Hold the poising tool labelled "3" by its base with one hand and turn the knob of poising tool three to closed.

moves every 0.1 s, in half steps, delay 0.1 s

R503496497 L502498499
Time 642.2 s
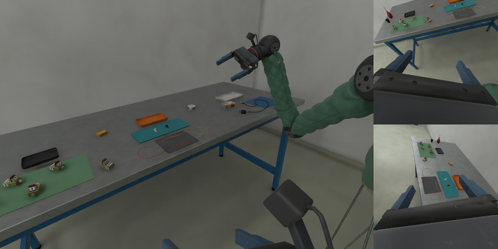C526 R536538460411540479462457582110e645625489 L502566295451549572587536534110e581646215

R503492497 L502494499
R502484499e500488500 L503484497e498488501
R502472499e501474498 L501472496e501474502
R503460497e501462498 L501460496e503462503
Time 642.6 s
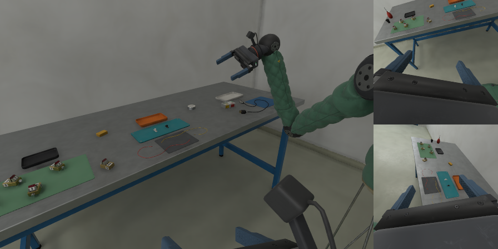C526 R536536460411540479462457582110e645622489 L502563295451549572587536534110e580644215

R503450497e497454503 L502452499e498456501
R502442499e493446510 L502444499e487450500
R501444498e495448509 L501446498e489452501
R501448498e496450505 L501450498e493454502
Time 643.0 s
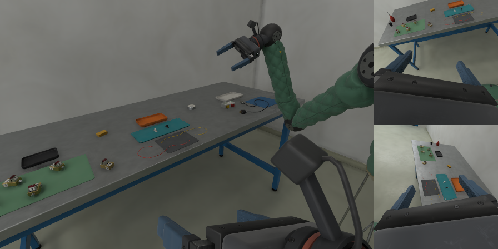C526 R536525460411540479462457582110e644612490 L502553295451549572587536534110e579634215

R503452497e499456502 L503454497e497458503
R503454497e500458500 L503454497e499458502
R503456497e501460498 L503458497e501460502
R502452499e500456500 L502454499e499456502
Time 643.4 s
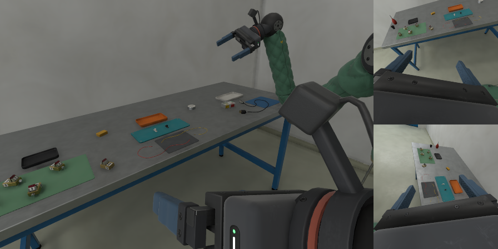C526 R536516459411540479462457582110e644603490 L502544295451549572587536534110e579625215

R502454499e500456500 L502456499e499456502
R503454497e499456502 L501454498e498456501
R503452497e498456501 L501454496e499456504
R503454497e500458500 L503456497e501458502
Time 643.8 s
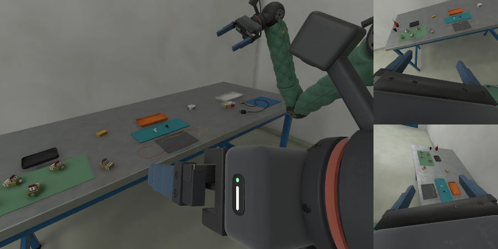C526 R536507460411540479462457582110e644594490 L502535295451549572587536534110e579616215

R503452497e499454502 L503454497e499456504
R503454497e500456500 L502454499e499458502
R502458499e501460496 L502458499e503458503
R502468499e505468491 L503468497e511464503
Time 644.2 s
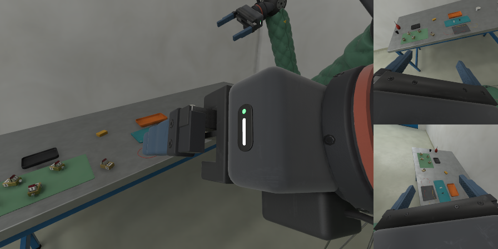C526 R536498460411540479462457582110e645585489 L502526295451549572587536534110e579606215

R503480497e502480494 L503480497e508478502
hold
R501496496 L501498498
hold
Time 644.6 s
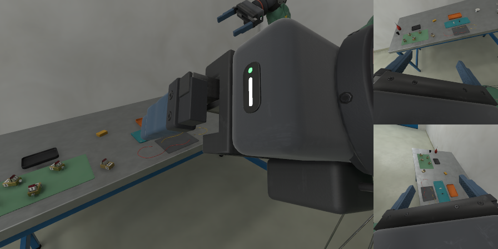C526 R536496459411540479462457582110e645583488 L502524295451549572587536534110e581604215

hold
hold
R490508486498504499460
R470522474497508497460
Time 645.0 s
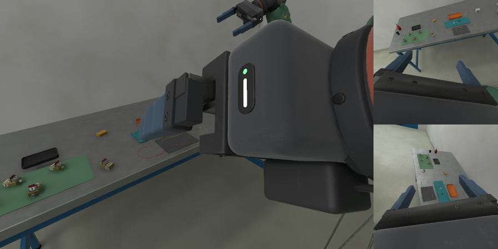C526 R535497459411540480462457582110e645583488 L502524295451549572587536534110e581604215

R449538461495512496460
R438546456493514496477
R429554451492516493500
R428556449492516493500 L503496497
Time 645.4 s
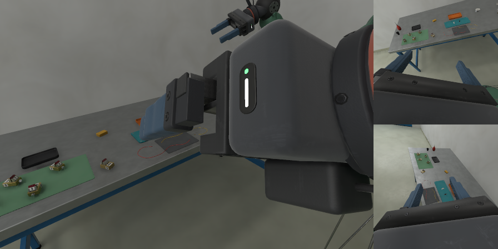C526 R523507450411543486469463587066e641583488 L502524295451549572587536534110e581604215

R425560446492516493500
R425558446492518493500e436516483
R424560448492518493500e428524470
R426560448492518493500
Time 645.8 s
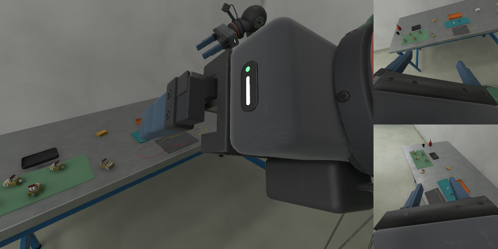C526 R506520440412547495479470593066e629586484 L502524295451549572587536534110e581604215

R425560450492516493500
R423562450490518493500
R423562450489518495500
R424564448492518493500
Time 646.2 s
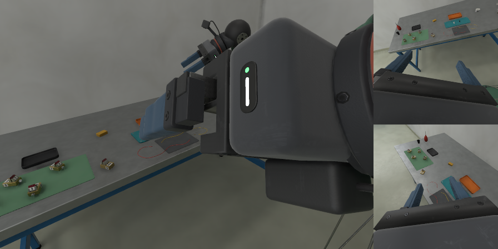C526 R490533429414551503489477597066e615593474 L502524295451549572587536534110e581604215

R427564451492516493500e433540425
R427562453492516493500e435536424
R434556457491516495500e447504469
R441550461493514496500e456444549
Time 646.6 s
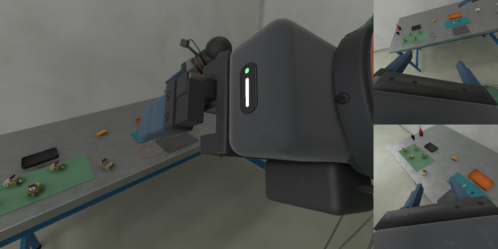C526 R475547419417555509500484599066e603598462 L502524295451549572587536534110e580604215

R443550466493512496500e452396603
R437556468492514493500e434372607 L504496501
R429566466490516493500e420376578
R425570465490518493500e412394542
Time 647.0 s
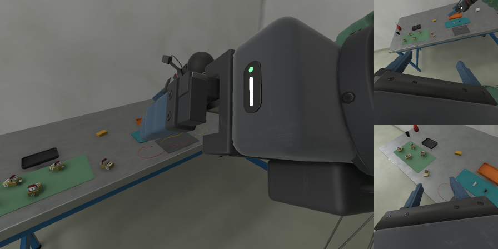C526 R461560412421559515510489599066e590575481 L502524295451549572587536534110e580604215

R428570463492516493500e414426509 L501498496
R428570463492516493500e415450485
R429572466490516493500e420470467
R427572472490516493500e426484455
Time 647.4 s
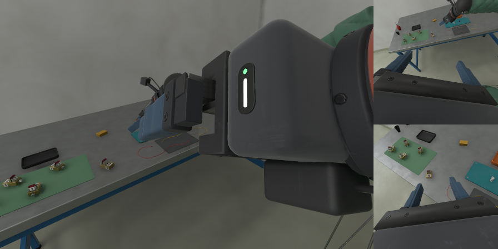C526 R445575405426564521522494597066e574563480 L502524295451549572587536534110e580604215

R430576477490516493500e432498448 L504498499
R437570481490514493500e443508445
R445564488492514493500e453512448
R457550495493512496500e463510455
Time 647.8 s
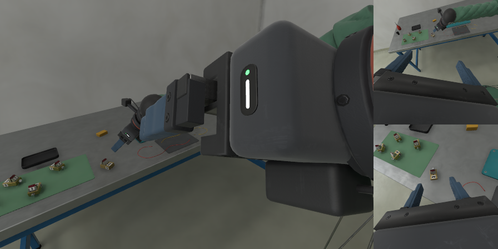C526 R431591401432569525533499594066e563564470 L502524295451549572587536534110e580604215

R473536498e476510468
R488514498498502499500e486506479
hold
hold
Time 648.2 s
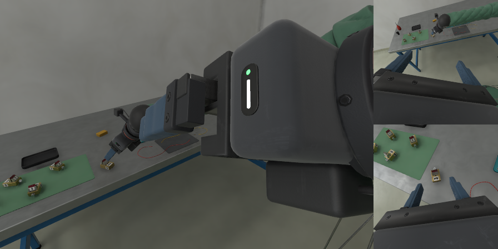C526 R427596400434571526536500593066e561565466 L502524295451549572587536534110e581604215

hold
R502498501
hold
hold
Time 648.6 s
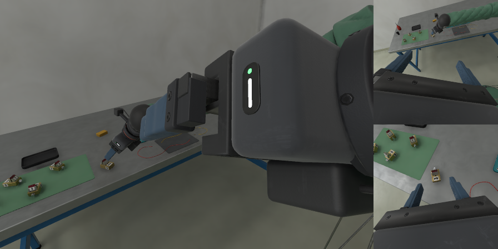C526 R427596400434571526536500593066e561565466 L502524295451549572587536534110e581604215

R504494499
hold
hold
hold
R491514503
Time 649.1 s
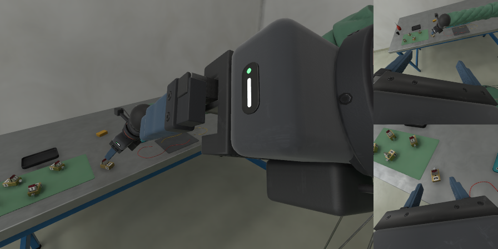C526 R427596400434571526536500593066e561565467 L502524295451549572587536534110e581604215

R477530508500502500500e482500482
R463548512e475496478
R457550512e472494475
R463546512e477500472
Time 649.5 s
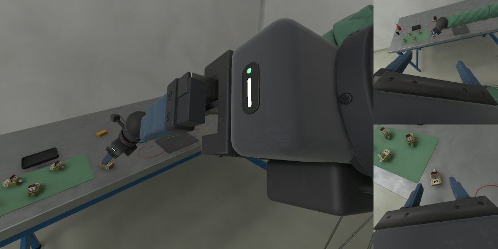C526 R420605402434571526537500593066e558564464 L502524295451549572587536534110e580604215

R471534512e480502475
R480522511e484502478
R488514507e485504481
R493506502e486502483
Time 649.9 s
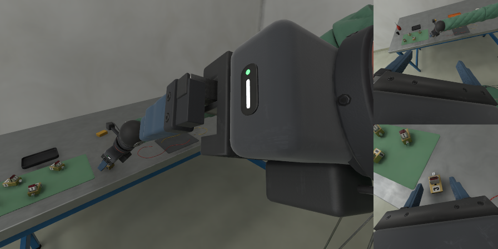C526 R415611404434571526537500593066e556564461 L502524295451549572587536534110e581604215

R496504501
hold
hold
R502496501
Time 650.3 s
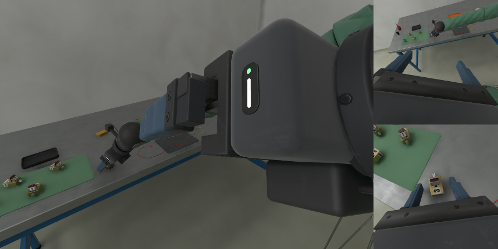C526 R414612405434571526537500593066e555564461 L502524295451549572587536534110e581604215

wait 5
R502494499
hold
hold
hold
R502498501500500500460
R502498501500500500460
R502496499500500500460
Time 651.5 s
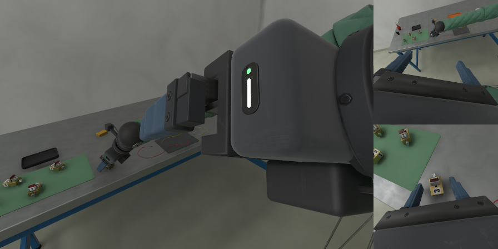C526 R414612405434571526537500593066e555564461 L502524295451549572587536534110e581604215

R502496499
R502496499500500500460
R502496501500500500470
hold
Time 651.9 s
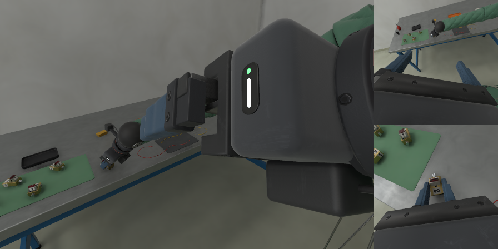C526 R414612404434571526537500593029e555564461 L502524295451549572587536534110e581604215

hold
L499498502500500500460
R502490501 L487504515506502495460
R502478501 L473514534509506490460
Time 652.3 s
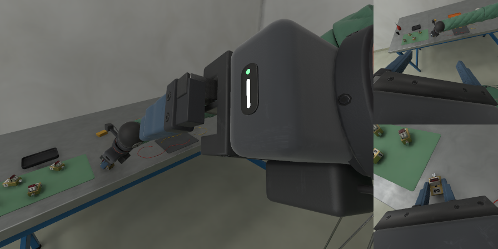C526 R414612405434571526537500593029e555564461 L501524295451549573587536534097e580604216

R504456499499498502500 L457524552513508483460
R506438500499492502500 L447528565515510477467
R506432500499480502500 L439532576518512474500
R507436498499470502500 L436534581518512474500
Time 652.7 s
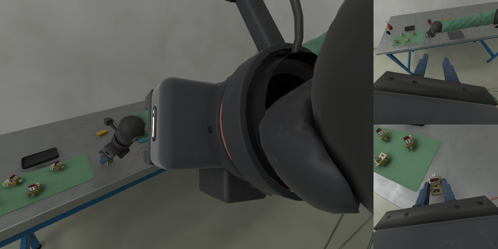C526 R414603404433570523533500594029e556560466 L491530307463547580593520531035e574606228

R511442499499464502500 L436536579516512474500
R513442500499462502500 L436536581517512472500
R515446500499462502500 L438534579517512472500e462494585
R517448499499462504500 L436536579515512471500
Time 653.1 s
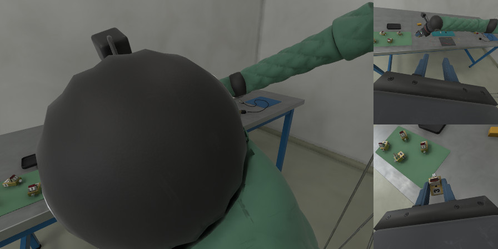C526 R416592404429570505508501600029e560553475 L477538324480542589597497524035e567606244

R518450501499464504500 L439534578513512471500
R520450502499464502500e514458538 L440534580513514471500
R524452503499462502500 L440532580511514470500
R530452505501462502500 L440534582511514470500
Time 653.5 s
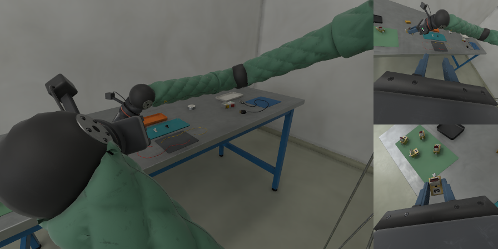C526 R420583405429569487482501598029e565544485 L463546341497535594596474512035e559602259

R533454508499462502500 L443534583509514469500
R538458507499462502500 L445534584507516469500
R539464510499462502500 L448532582507516471500
R541468510499462502500 L451532585507516471500
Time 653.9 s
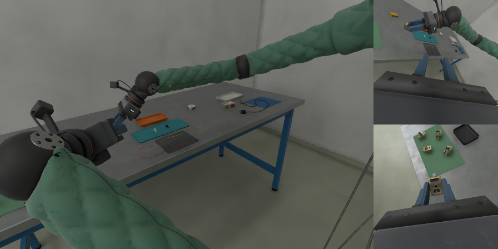C526 R426574407434568468457500590029e571536493 L451553359516527595588453499035e548594274

R542470513499462502500 L454532589505516470500
R544472513499462502500 L458530590502516471500
R548474515499462504500e522486517 L465530596502518471500
R550480515499462504500e521492515 L473528596502518471500
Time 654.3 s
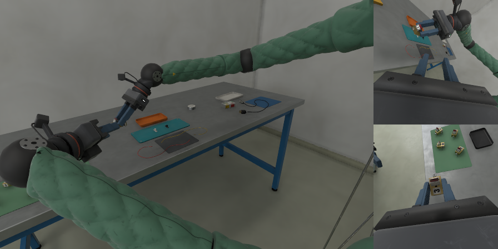C526 R435569410444567451434500575029e578531500 L440561378533518593575435486035e537581289

R548484513499464502500 L488522595500516473500
R545488511499468502500 L502518589499516477500
R537492509499474502500 L514510571499512481500
R529494509499480502500 L520504550498510485500
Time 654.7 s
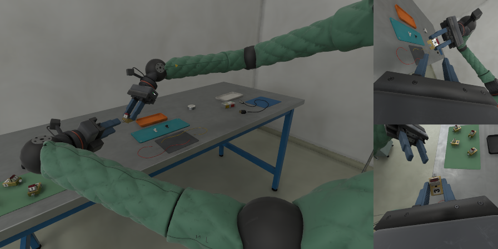C526 R444567414456565439418499558029e583530503 L438566398547509588559423477035e530567303

R518496503500488500500 L515500526
R509494499 L508494509501502498500
R503494497500498500500 L504496499
L503496497500500500500
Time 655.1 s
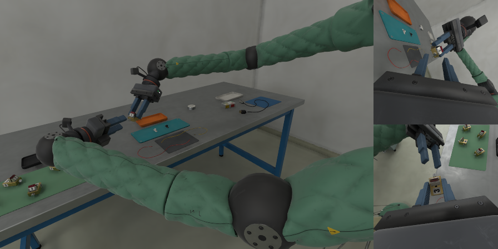C526 R447567415460565435414499551029e584530503 L440567403551507586554419474035e530565306

hold
R502496499 L505496497
hold
hold
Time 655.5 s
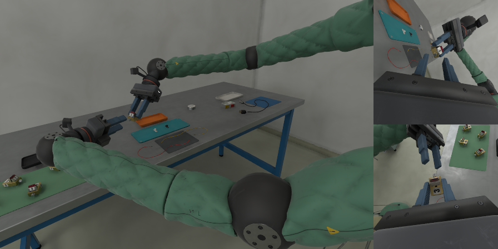C526 R447567415461565435414499551029e584530503 L440567404551507586554419475035e530566306

R502496499
hold
L507496504500500500497
L513498519e483468509
L519500527e484470510
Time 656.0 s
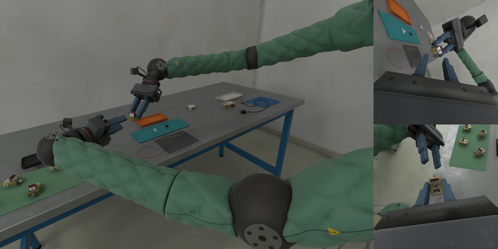C526 R446567415461565435414499551029e584530503 L441567404551507586553419475032e530566306

L520500525500500500497e488472513
L519498520
L513496512500500500497
L507496504
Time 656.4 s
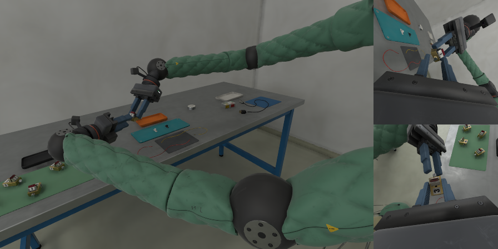C526 R447567415461565435414499551029e584530503 L444568410551507586553419475026e531566307

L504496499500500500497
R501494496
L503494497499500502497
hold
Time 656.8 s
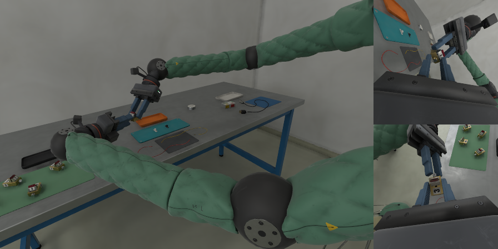C526 R446567415461565435414499551029e584530503 L444568410551507586553419475020e531566307

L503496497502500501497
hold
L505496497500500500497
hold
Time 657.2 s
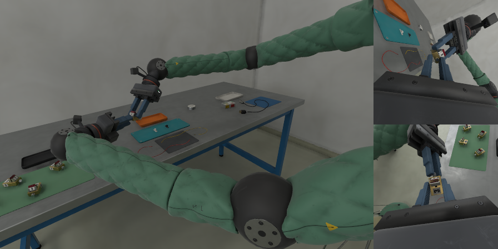C526 R446567415461565435414499551029e584530503 L444568410551507586554420475014e531566307

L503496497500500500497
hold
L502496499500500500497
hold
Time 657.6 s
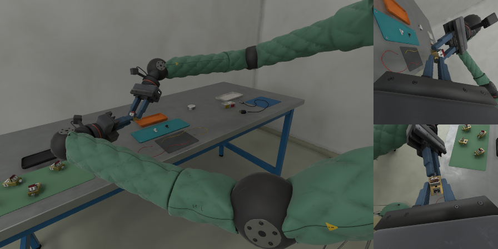C526 R446568415461566436414499551029e584530503 L444568410551507586554419475009e531566307

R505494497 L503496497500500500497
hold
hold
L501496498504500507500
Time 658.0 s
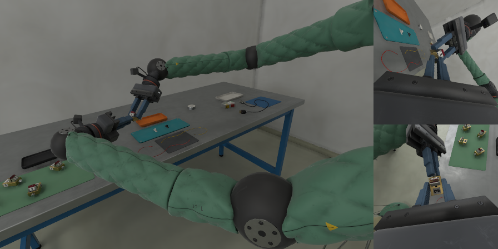C526 R446568415460566436414499552029e584530503 L444568411551507586554419475008e531566307

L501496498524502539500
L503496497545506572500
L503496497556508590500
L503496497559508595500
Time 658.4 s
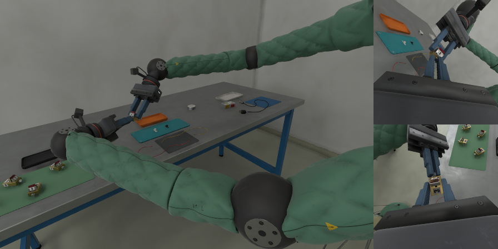C526 R446567415461565436414499551029e584530503 L444568411551508586580459456008e531566308

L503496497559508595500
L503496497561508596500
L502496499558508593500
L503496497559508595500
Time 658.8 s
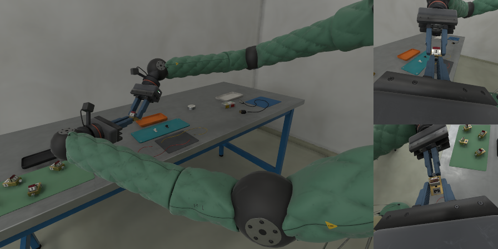C526 R447568415461565435414499551029e584530503 L444568411551507586578537450008e532566309

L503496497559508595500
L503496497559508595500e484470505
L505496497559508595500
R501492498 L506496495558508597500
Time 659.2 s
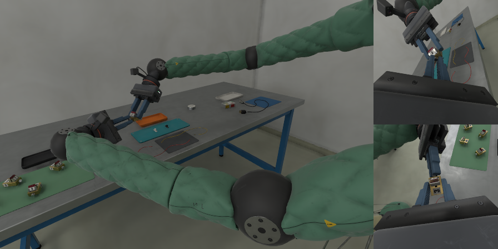C526 R447568415462566435414499550029e584530503 L444568411551507586528593475008e531566308

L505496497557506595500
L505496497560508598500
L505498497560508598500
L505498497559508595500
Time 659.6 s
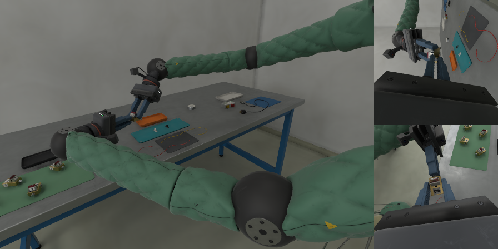C526 R447568415461566435414499551029e584530503 L444567411550507586460590515008e532566309

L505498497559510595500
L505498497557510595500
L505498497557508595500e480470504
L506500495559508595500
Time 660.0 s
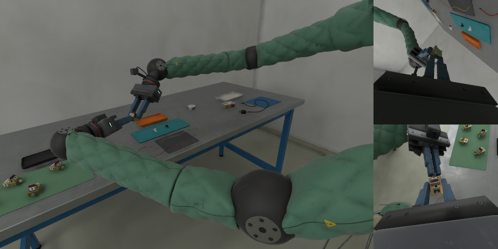C526 R447568415461566436414499551029e584530503 L444567411551507586417532546008e532566309

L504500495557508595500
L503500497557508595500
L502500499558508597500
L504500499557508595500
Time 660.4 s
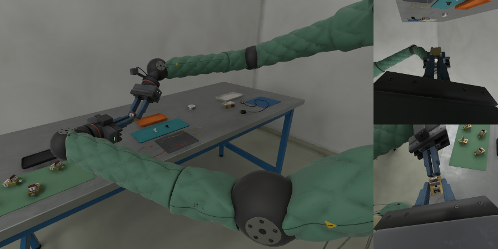C526 R446568415461566436414499551029e584530503 L444567410551507586426454548008e532566309

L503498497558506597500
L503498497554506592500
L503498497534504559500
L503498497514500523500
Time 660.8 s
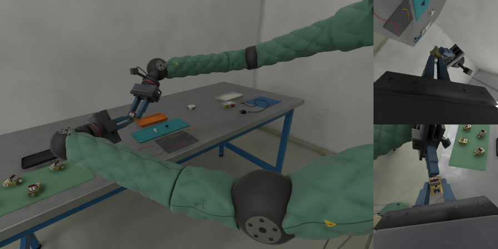C526 R446567415461566436414499551029e584530503 L444567410551508585470408526008e532566309

hold
hold
L502498499501500498508
hold
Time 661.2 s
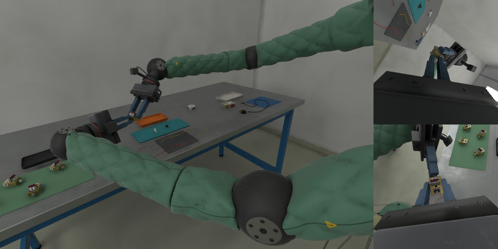C526 R446568415461566436414499551029e584530503 L444567410551507586472407525008e532566309

hold
hold
L503494497495498494500
L503494497476496461500
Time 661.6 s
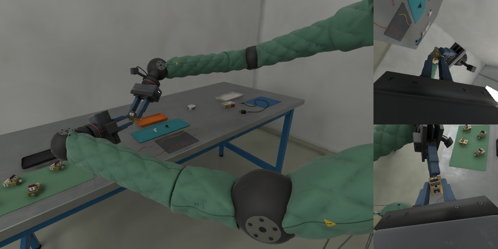C526 R447567415461565435414499551029e584530503 L444568411551507586470408525016e532566309

L503496497456494426500
L505496497442492407500e480470502
L505496497441492405500
L503496497441492405500
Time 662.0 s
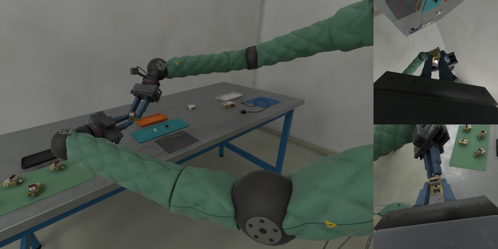C526 R447567415461565435414499551029e584530503 L444568410551508586425455548016e532566308

L503496497443492405500
L503494497443492405500
L503496497443492405500
L504496499441492405500
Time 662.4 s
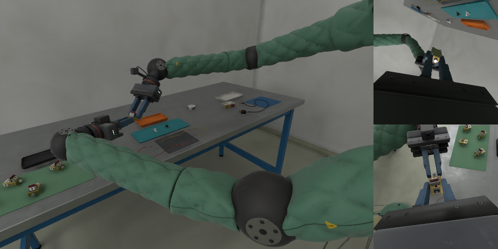C526 R447567415461565435414499551029e584530503 L444568410551507586418533546016e532566309

L505496497441492405500
L503494497441492405500e480468504
L503496497443492405500
L503496497443492405500
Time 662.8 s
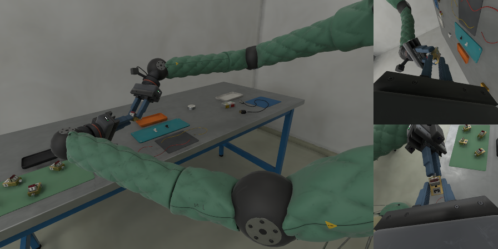C526 R447567415461565435414499551029e584530503 L444568410551508586461591515016e532566308

L505496497443492405500
L503494497441492405500
L503496497442492403500
L502496499441492405500
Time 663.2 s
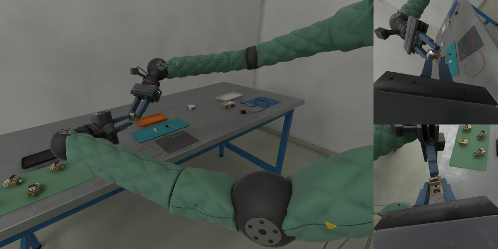C526 R447567415461565435414499551029e584530503 L444568410551507586529593475016e532566309

L504496499442492403500e482470505
L503494497441490405500
L504496495443490405500
L503494497442492403500
